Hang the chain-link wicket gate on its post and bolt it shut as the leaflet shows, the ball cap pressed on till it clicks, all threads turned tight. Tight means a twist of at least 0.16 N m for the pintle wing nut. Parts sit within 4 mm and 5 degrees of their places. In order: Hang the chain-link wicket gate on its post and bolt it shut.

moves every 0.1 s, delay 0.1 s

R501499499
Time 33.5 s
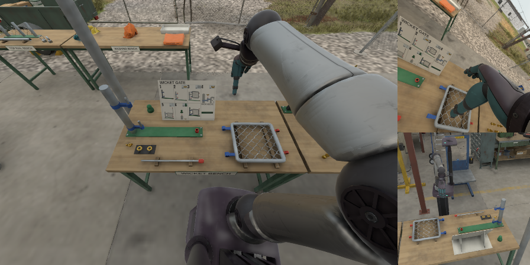C555 R535580369500600500514500599096t515488623i521606624m504606625r487607622l472604602e541526253 E508555

E493496
E478486
R501500499 E466479
E468480
hold
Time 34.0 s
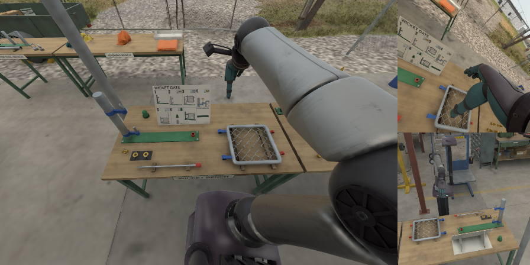C552 R523580371500600500505500600096t515488623i521606624m504606625r487607622l472604602e539527256 E503552

hold
hold
hold
hold
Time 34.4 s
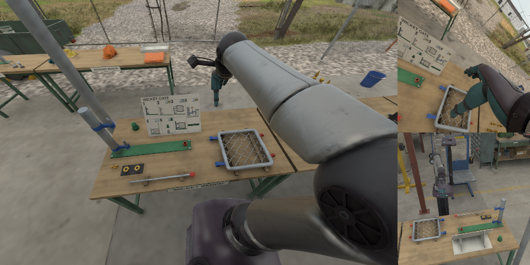C550 R516581372500600500500500600096t515488623i521606624m504606625r487607622l472604602e538528258 E500550

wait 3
Ri501500500r500487501l500497502
Ri502500500m501500500r500460494l502476507
Ri502500500m502500500r502440468l506444494
Rm502500500r503451451l507440465
Rr503478455l504464454
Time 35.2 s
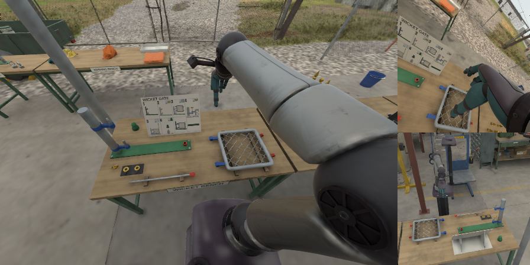C550 R516581372500600500500500600096t515488623i523605624m505606625r488551602l476559604e538528258 E500550

Rl501493468
Rl500501487
Rr500500497l501501495
B498506505
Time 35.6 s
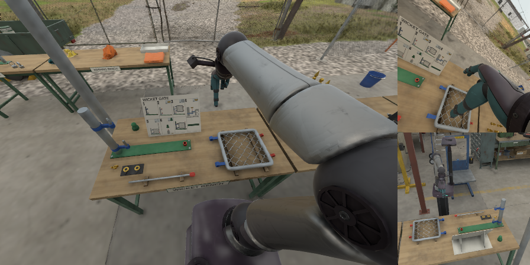C550 R516581372500600500500500600096t515488623i523606624m506606625r490540567l478539562e538528258 E500550

B493519517
B488534530
B484544538
B484544538
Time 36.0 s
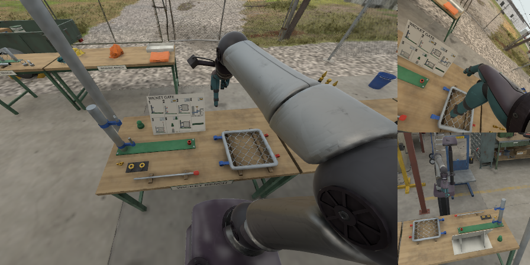C550 R516581372500600500500500600096t515488623i523606624m506606625r490540566l479539560e534528256 E500550

B487535531
B493519517
hold
hold
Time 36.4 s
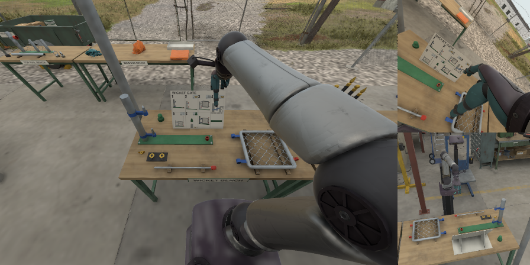C550 R517581372501600500500500600096t515488623i523606624m506606625r490540566l479539560e540528258 E500550

hold
hold
hold
hold
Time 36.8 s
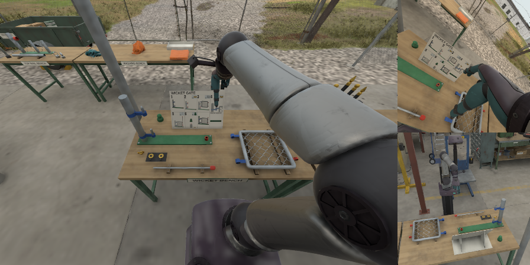C550 R516581372500600500500500600096t515488623i523606624m506606625r490540566l479539560e538528258 E500550

hold
hold
R497503501t500508501i500489501m500492500
R491507504500499500500t500512501i500485501m500488500
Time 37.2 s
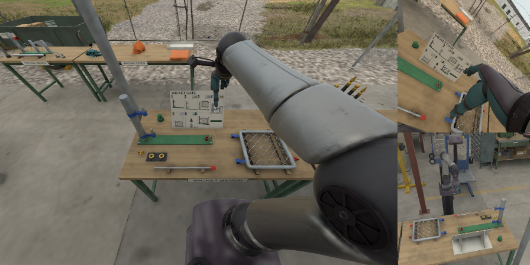C550 R516581372500600500500500600096t515490624i523602625m506604625r490540566l479539560e538528258 E500550

R482517507500496500500t500514501i500487500m500488500
R473526509500493500500t500512500i501489500m500488500
R464536508500489500500t500513500i501488500m500488500
R457544507500486500500t500512500i500495500m500488500
